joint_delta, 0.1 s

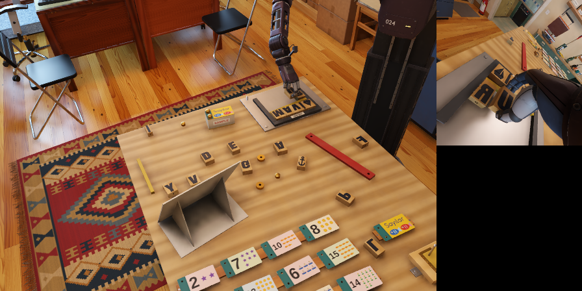R joints 31 81 -65 106 108 -34 -58, 365 -279 60, -1 0 -100, 50 87 -1, 45, tips 12 10 104, 20 67 105, 5 67 105, -9 36 47, -18 35 43. Torso joints 769. Base. Camera 1536 297 1005, -54 -47 -70, -60 80 -7

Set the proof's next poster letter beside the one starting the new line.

R497471496475481488502485t501516498i499492499m500492499r500500500l500500500 B500500500
